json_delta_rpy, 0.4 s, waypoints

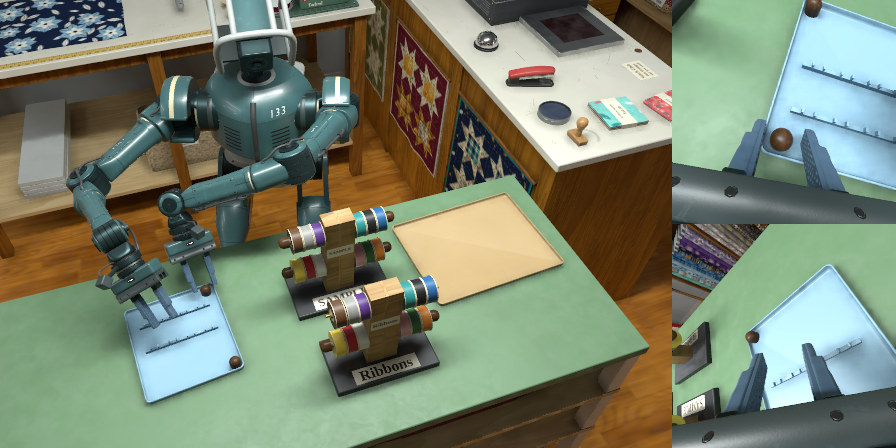R 657 -158 103, 53 52 -67, 20 -85 -49, 39. L 512 -103 38, 55 31 -77, 50 -87 1, 39. Base. Camera 1420 241 1219, -69 -2 -73, -2 100 -1

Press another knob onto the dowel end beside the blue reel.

{"right": {"position": {"x": -0.1, "y": -0.1, "z": 0.0}}, "left": {"position": {"x": 6.5, "y": -11.8, "z": -4.2}, "rotation": {"roll": 0.0, "pitch": 0.0, "yaw": -0.5}}, "base": {"forward": 0.0, "left": 0.1, "turn_left": 0.0}}
